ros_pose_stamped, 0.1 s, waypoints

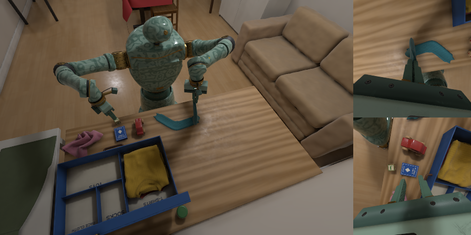R 520 -336 970, 4 17 -99, 86 49 12, 33. L 574 107 1011, 12 7 -99, -45 -88 -11, 3. Base. Camera 1056 -176 1677, -51 19 -84, 30 95 4
right_pose: {position: {x: 0.5200, y: -0.3355, z: 0.9697}, orientation: {x: -0.498, y: -0.863, z: -0.082, w: 0.026}}
right_gripper: {position: 0.0329}
left_pose: {position: {x: 0.5744, y: 0.1071, z: 1.0108}, orientation: {x: -0.969, y: 0.236, z: -0.050, w: 0.047}}
left_gripper: {position: 0.0025}
base: {forward: 0.0000, left: 0.0000, turn_left: 0.000}

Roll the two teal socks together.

right_pose: {position: {x: 0.5203, y: -0.3352, z: 0.9705}, orientation: {x: -0.499, y: -0.862, z: -0.081, w: 0.025}}
left_pose: {position: {x: 0.5707, y: 0.0972, z: 0.9986}, orientation: {x: -0.964, y: 0.256, z: -0.059, w: 0.037}}
left_gripper: {position: 0.0047}
base: {forward: -0.0003, left: 0.0005, turn_left: 0.000}
